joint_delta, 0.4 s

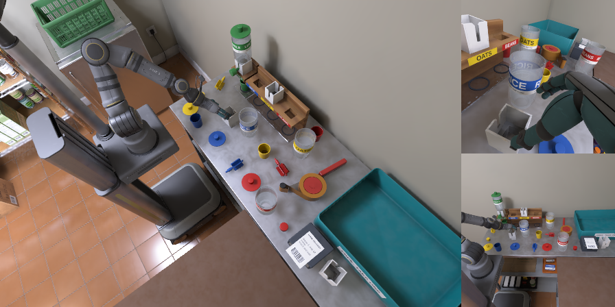R joints -79 37 -85 142 -15 4 118, 427 -110 151, 52 3 -85, 5 -100 0, 74, tips 13 -4 104, 18 83 105, 3 82 105. Torso joints 587. Base. Camera 145 -754 1082, 17 42 -89, 81 -58 -12

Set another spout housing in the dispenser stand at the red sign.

R507529529521519466515499t500500500i500500500m500500500 B500500500
